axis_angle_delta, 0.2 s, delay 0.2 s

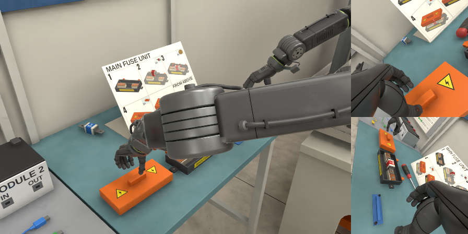R 384 -305 161, 0 0 -100, 87 50 0, 48, tips 12 9 104, 18 70 105, 3 70 105, -11 70 102, -23 72 92. L 609 158 89, 0 0 -100, -95 31 0, 34, tips 13 -16 104, 18 -62 105, 3 -63 105, -10 -63 102, -23 -65 92. Base. Camera 201 678 648, 40 -76 -51, -89 -46 -1

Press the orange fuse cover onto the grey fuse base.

right position: 0.0 0.0 0.0; gripper: 4.8; thumb: 0.0 -0.1 0.0; index: 0.0 0.0 0.0; middle: 0.0 0.0 0.0; ring: 0.0 0.0 0.0; little: 0.0 0.0 0.0
left position: 0.1 -0.1 -3.3; gripper: 3.4; thumb: 0.0 0.0 0.0; index: 0.0 0.1 0.0; middle: 0.0 0.0 0.0; ring: 0.0 0.0 0.0; little: 0.0 0.0 0.0
